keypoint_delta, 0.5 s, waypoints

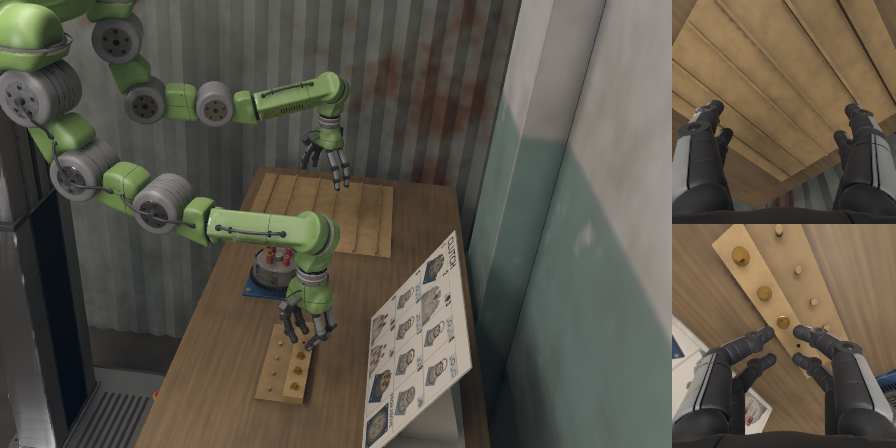R 10 917 1072, 0 100 1, -82 -1 58, 20, tips 18 -18 146, 18 18 147, -18 17 147, -18 -18 147. L 35 853 1699, 0 100 0, -64 0 77, 126, tips 18 76 146, 18 -76 146, -18 -71 147, -18 72 147. Base. Camera 975, 4 51 86, 100 -8 0

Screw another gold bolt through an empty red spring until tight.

R499528501505500496498501502i500500500m500500500r500500500 L500500500t500500500i500499499m500500500r500500500 B500500500
